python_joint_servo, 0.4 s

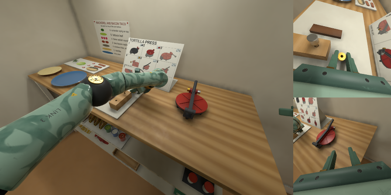R joints 92 101 -64 132 106 -56 -152, 483 -363 185, 74 30 -60, 38 -92 0, 38. L joints 103 0 -108 44 99 -123 -23, 698 196 36, 26 74 -62, 94 -34 0, 24. Torso joints 220. Base. Head 11 40. Camera 203 16 404, 76 15 -64, 19 -98 0
right.servo_j([1.611, 1.756, -1.118, 2.296, 1.842, -0.971, -2.652])
right.gripper.move(0.038)
left.servo_j([1.794, -0.005, -1.892, 0.762, 1.720, -2.140, -0.403])
left.gripper.move(0.024)
torso.move(0.220)
base.move(0.000, 0.000, 0.000)
head.move(0.192, 0.690)

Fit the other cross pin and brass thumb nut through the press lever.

right.servo_j([1.607, 1.715, -1.107, 2.304, 1.817, -0.988, -2.609])
left.servo_j([1.925, 0.052, -1.869, 0.863, 1.866, -2.273, -0.337])
left.gripper.move(0.001)
head.move(0.190, 0.691)
